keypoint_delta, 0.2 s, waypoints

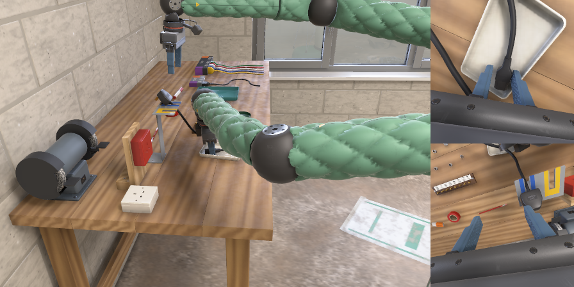R -151 337 1206, -8 100 1, -19 0 -98, 73. L -34 623 1134, 8 97 24, 3 24 -97, 32. Camera 647, -2 47 88, 100 4 0

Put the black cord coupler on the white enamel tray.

R527491528502500495496500505 L497475494503501496501499505
